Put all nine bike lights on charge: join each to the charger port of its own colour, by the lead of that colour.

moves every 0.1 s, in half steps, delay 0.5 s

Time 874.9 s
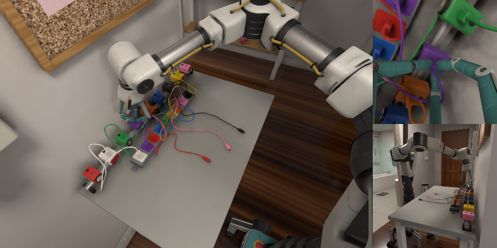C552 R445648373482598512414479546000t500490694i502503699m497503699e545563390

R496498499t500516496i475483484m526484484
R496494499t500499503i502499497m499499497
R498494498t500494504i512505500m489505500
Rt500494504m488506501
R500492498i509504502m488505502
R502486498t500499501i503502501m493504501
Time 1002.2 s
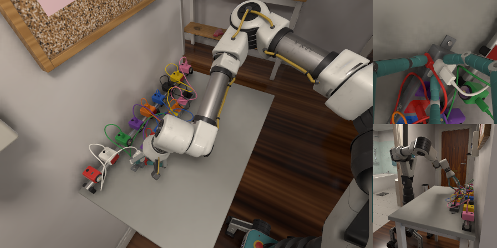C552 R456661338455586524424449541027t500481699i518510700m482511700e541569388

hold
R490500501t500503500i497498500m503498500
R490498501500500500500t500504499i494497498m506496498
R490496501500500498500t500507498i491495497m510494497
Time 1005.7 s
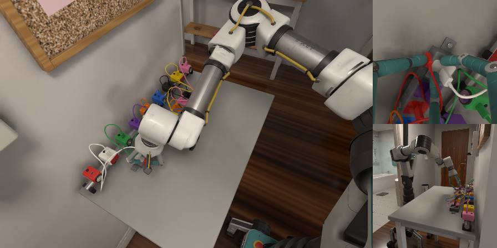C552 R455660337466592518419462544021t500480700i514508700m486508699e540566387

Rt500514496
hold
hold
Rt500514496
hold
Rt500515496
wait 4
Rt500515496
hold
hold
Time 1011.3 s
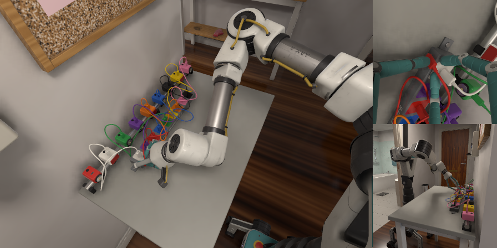C552 R456661336445578530432437537019t500485699i514508700m486508699e540574388

Rt500508499
hold
hold
Rt500508498
hold
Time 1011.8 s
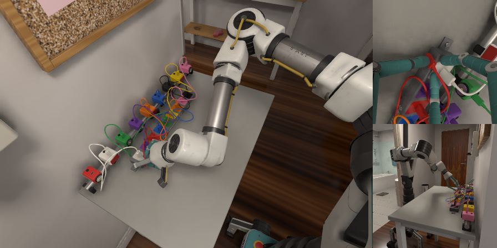C552 R456661336445578530432437537020t500484699i514508700m486508699e540574388

hold
hold
hold
hold
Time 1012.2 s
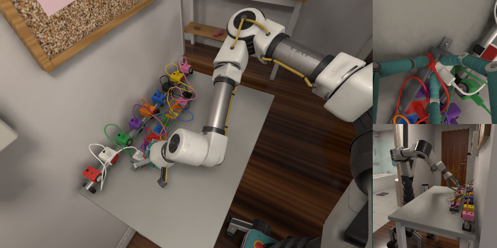C552 R456661336445578530432437537020t500484700i514508700m486508699e540574388

Rt500507498
hold
hold
hold
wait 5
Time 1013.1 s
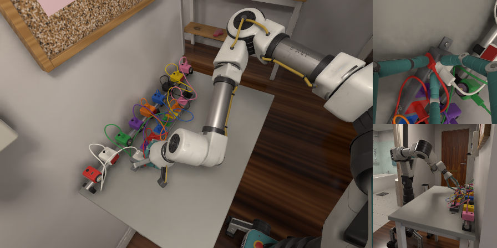C552 R456661336445578530432437537020t500484699i514508700m486508699e540574388

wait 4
Rt500507499
hold
hold
R492500503t500508499
hold
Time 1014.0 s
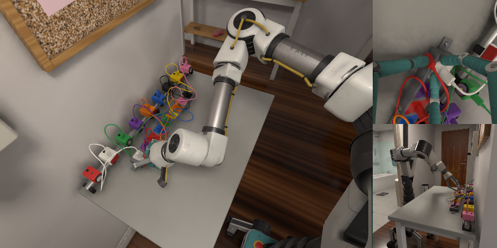C552 R456661336445578530432437537020t500484699i514508700m486508699e540574388

R492502503503500504500e497500496
R492504501505500507500
R492504501505500509500
R492506501505502509500
R492506501t500507498
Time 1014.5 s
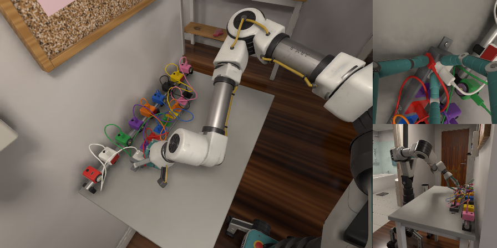C552 R456661336445578530432437537020t500483700i514508700m486508699e540574388

R490506499505502507500
hold
R490504499503500506500t500505499
Ri500499500
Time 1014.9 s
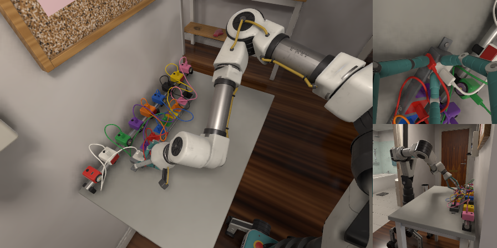C552 R456661336442576531433435536020t500484700i514508700m486508699e539574388

R488504502t500504500m501499500
hold
hold
R488504502t500503500
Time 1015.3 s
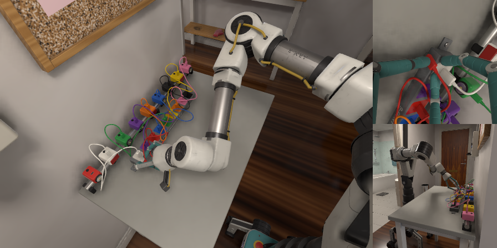C552 R457662336441573533436432535019t500485699i514509699m485509699e538576387

Rm501498500
R488506500503500504500i501498500
hold
Rt500503501
Rm502498500
hold
Ri502499501
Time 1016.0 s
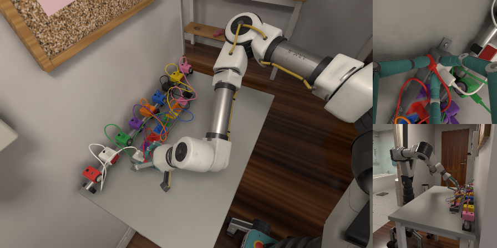C552 R456662336440573533436432535020t500485699i513509699m485509700e538576387

Rm502497499
hold
Rt500504499
hold
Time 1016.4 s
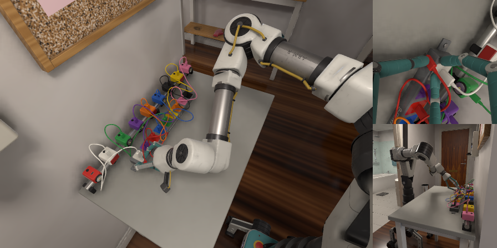C552 R456662335439572533437431534020t500483700i514508700m486509700e538576386

R488506500
hold
Ri502498500
R488506498
Rt500505499
hold
R490504499i503498500
Rm501497499
hold
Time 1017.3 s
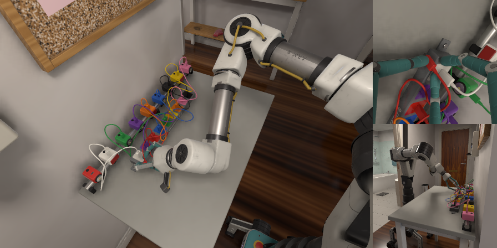C552 R456662335439572534437431534020t500483700i514508700m486508700e538577386

R490504499i499501500
hold
Rt500506499i498501500
R488502500
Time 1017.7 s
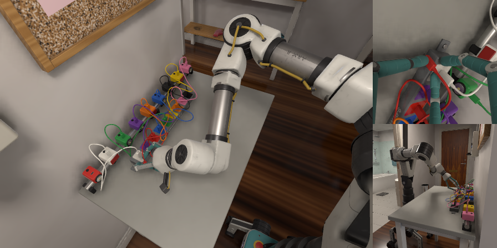C552 R456662335439572534437431534020t500483699i514507699m486509700e537577386

R488500500498500500500t500506500
R488496500498500498500
R486494502495500495500
R486494504495500493500t500507499
